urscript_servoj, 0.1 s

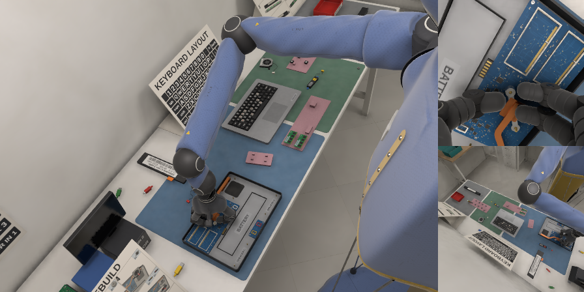R joints 78 17 -108 103 -74 -18 159, 626 23 24, 4 -4 -100, 95 30 3, 12, tips 0 -18 158, 15 16 161, -15 16 160. Torso joints 819. Base. Camera 207 581 1239, 33 -55 -77, -92 -35 -14
servoj([1.3700, 0.2960, -1.8868, 1.8025, -1.2885, -0.3203, 2.7705])
rq_move(235)
set_thumb([0.000, -0.018, 0.158])
set_index([0.015, 0.016, 0.161])
set_middle([-0.015, 0.016, 0.160])
set_torso([0.819])
set_base([0.000, 0.000, 0.0000])

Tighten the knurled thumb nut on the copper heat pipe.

servoj([1.3912, 0.2991, -1.9179, 1.8131, -1.2425, -0.3172, 2.4344])
rq_move(236)
set_index([0.015, 0.017, 0.161])
set_torso([0.820])
